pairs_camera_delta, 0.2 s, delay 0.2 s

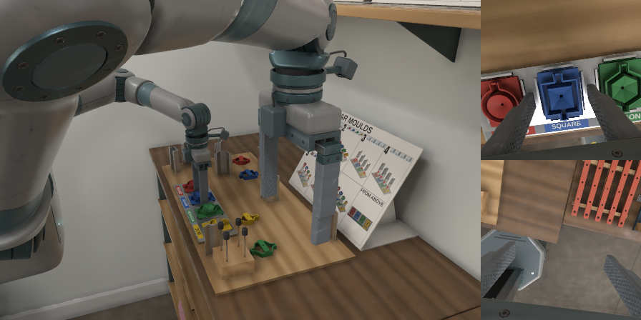R 75 72 566, 2 91 41, 42 36 -83, 128. L -126 109 1245, 2 92 40, 34 37 -86, 75. Base. Camera 638, -2 -91 -41

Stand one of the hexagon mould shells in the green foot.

R: position x=+0 y=+0 z=+0 rotation rx=+0.0 ry=+0.1 rz=-0.1 | L: position x=+0 y=-28 z=-7 rotation rx=+0.0 ry=+0.3 rz=+0.1 | base forward=+0 left=+0 turn_left=+0.0
